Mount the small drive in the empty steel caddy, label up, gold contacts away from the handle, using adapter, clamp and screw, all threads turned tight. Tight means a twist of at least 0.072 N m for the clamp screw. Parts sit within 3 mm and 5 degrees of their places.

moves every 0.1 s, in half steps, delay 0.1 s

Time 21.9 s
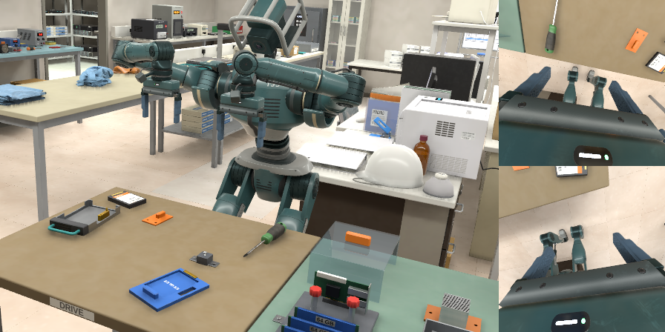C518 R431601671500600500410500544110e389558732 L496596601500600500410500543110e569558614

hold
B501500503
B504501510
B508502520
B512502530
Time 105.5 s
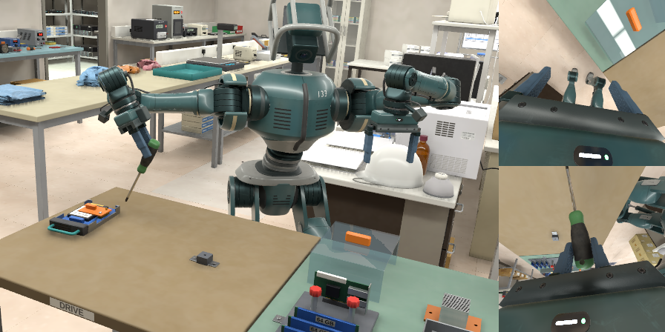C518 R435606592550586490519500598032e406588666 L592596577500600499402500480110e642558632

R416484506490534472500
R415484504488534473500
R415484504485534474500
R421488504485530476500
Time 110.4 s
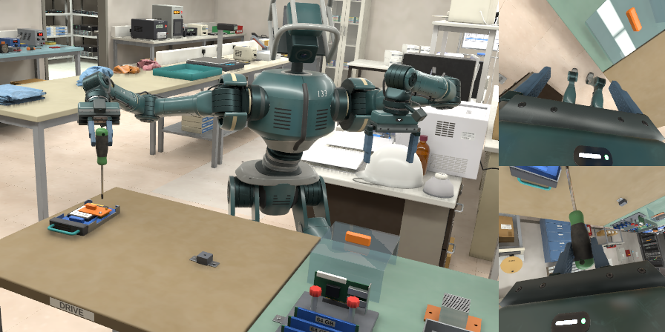C518 R405602594528561426593501536032e415598699 L592596577500600499402500479110e642558632

R588512489525456512500
R588516487524454516500
R588518489525454519500
R588518489525454521500
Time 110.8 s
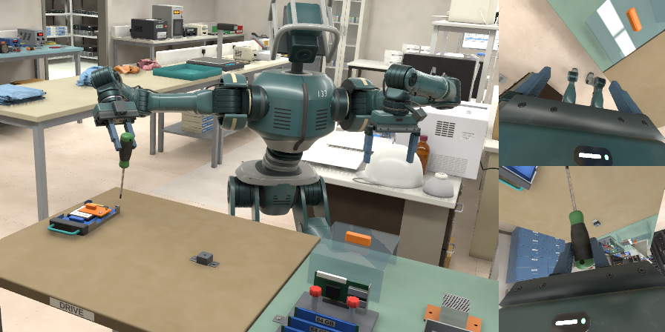C518 R423604592540577450577501564032e410592689 L592596577500600499402500479110e642558632

R585518490520454523500
R583516489517454525500
R581518491517454525500
R581520491515454526500
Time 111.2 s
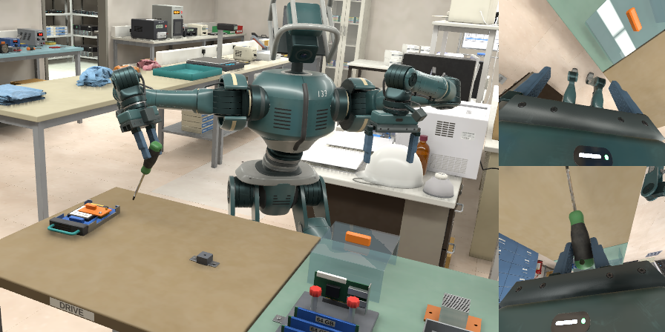C518 R441608590538589477551501586032e406585673 L592596577500600499402500479110e642558632

R580522492512456527500
R580524494510456528500
R580526494505456529500
R580528494503456528500
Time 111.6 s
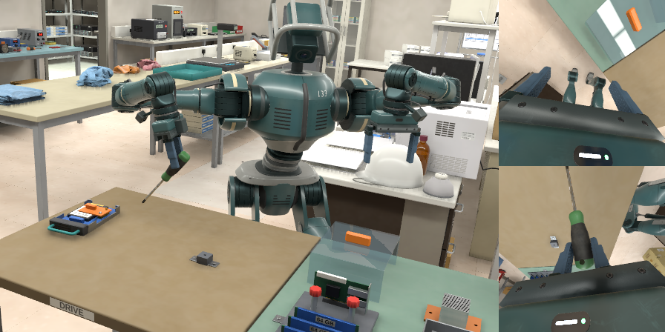C518 R458613588523597495520500598032e407581654 L592596577500600499402500479110e642558632

R578530494501458528500
R577532496501458528500e538490403
R577534497497458528500e545490405
R577536497495458528500e554490406
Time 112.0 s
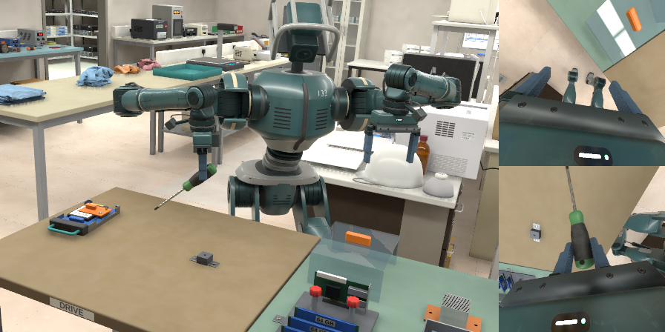C518 R475619587502600500488500599032e413579633 L592596577500600499402500480110e642558632

R577538497493460527500
R578538498492460525500
R578540500490460524500
R578538498488460523500
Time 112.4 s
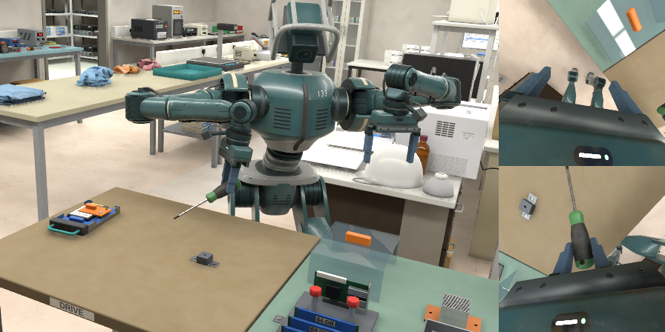C518 R491628587484598492459500591032e426578613 L592596577500600499402500479110e642558632

R578538498484460522500
R581538497483460520500e601486436
R581538497483460520500e605470444
R580538494481460519500e614474453
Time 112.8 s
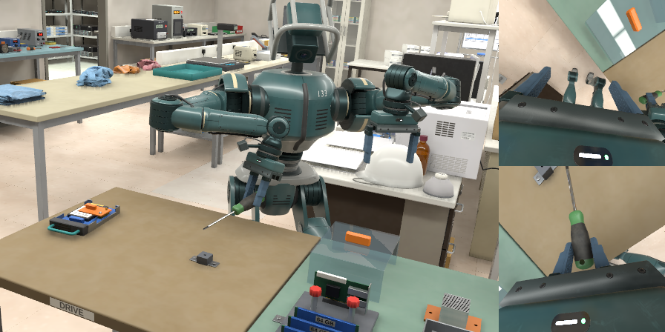C518 R508636586472593475434500575032e446579598 L592596577500600500402500479110e642558632

R575542495482464517500e605496462
R566548498483468513500
R542554499489478507500
R519556500495490503500
